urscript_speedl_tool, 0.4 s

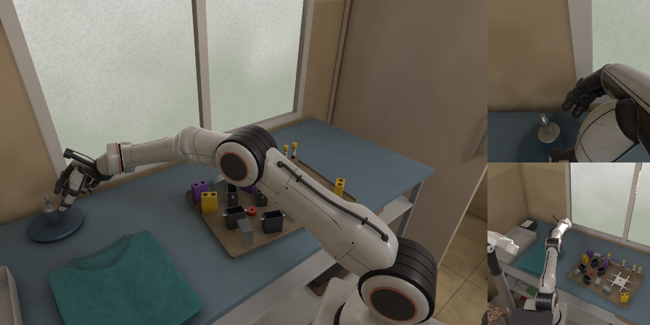R -557 609 777, -61 75 -27, -44 -3 90, 67, tips 22 23 176, 34 111 178, 9 110 177, -14 57 94, -30 55 84. Base. Camera 709, 1 52 85, 100 -1 0

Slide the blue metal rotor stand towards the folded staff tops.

speedl(in_tool([-0.003, -0.002, 0.012, 0.00, 0.00, 0.00]), a=5)
rq_move(147)
set_thumb([0.000, 0.018, 0.000])
set_index([-0.001, -0.007, 0.001])
set_middle([0.000, -0.008, 0.000])
set_ring([0.000, 0.000, 0.000])
set_little([0.000, 0.000, 0.000])
set_base([0.000, 0.000, 0.000])
